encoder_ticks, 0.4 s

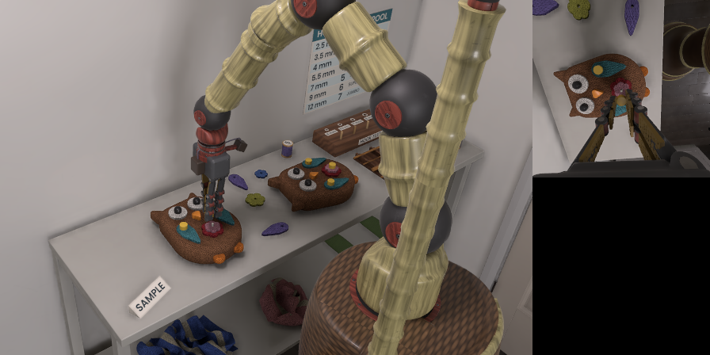R joints 3 19 26 104 1 31 -76, 544 -25 132, 0 0 -100, -95 30 0, 18. Torso joints 249. Base. Camera -203 863 1085, 45 -67 -59, -80 -59 7
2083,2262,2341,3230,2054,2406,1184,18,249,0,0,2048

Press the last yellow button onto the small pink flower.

2094,2278,2353,3226,2055,2381,1171,0,249,0,0,2048
